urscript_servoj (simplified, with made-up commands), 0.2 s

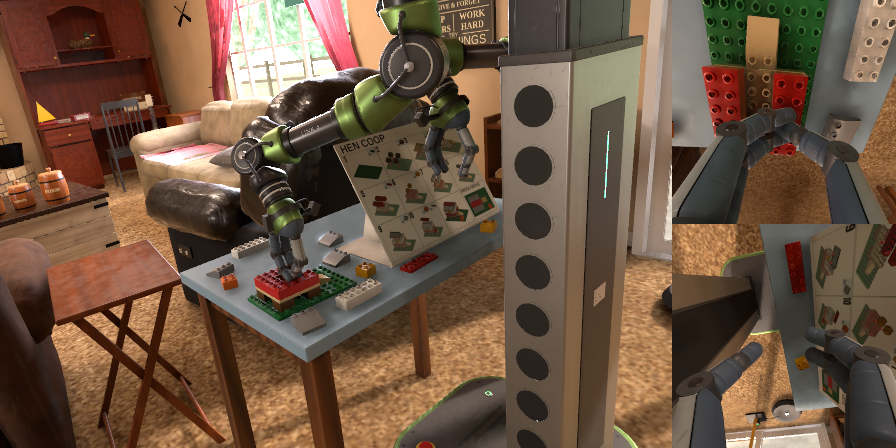R joints -65 -19 114 39 -107 77, 121 16 201, 0 0 -100, 100 -8 0, 43, tips 0 -31 145, 12 29 147, -12 29 147. L joints 32 -13 85 -22 -105 -34, 243 368 65, 1 1 -100, -100 6 -1, 0, tips 0 0 140, 12 3 142, -12 3 142. Torso joints 797. Base. Camera -511 834 462, 74 -58 -33, -64 -75 -13
right: servoj([-1.1302, -0.3346, 1.9934, 0.6753, -1.8679, 1.3391])
right: rq_move(168)
right: set_thumb([0.000, -0.031, 0.145])
right: set_index([0.012, 0.029, 0.147])
right: set_middle([-0.012, 0.029, 0.147])
left: servoj([0.5531, -0.2187, 1.4904, -0.3911, -1.8399, -0.5994])
left: rq_move(255)
left: set_thumb([0.000, 0.000, 0.140])
left: set_index([0.012, 0.003, 0.142])
left: set_middle([-0.012, 0.003, 0.142])
set_torso([0.797])
set_base([0.000, 0.000, 0.0000])

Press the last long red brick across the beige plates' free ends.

right: servoj([-1.1306, -0.3315, 1.9970, 0.6768, -1.8737, 1.3444])
left: servoj([0.5563, -0.2143, 1.4434, -0.3883, -1.8132, -0.5908])
left: rq_move(254)
left: set_thumb([0.000, -0.021, 0.126])
left: set_index([0.012, 0.020, 0.132])
left: set_middle([-0.012, 0.021, 0.132])
set_torso([0.795])
set_base([0.000, 0.000, 0.0005])
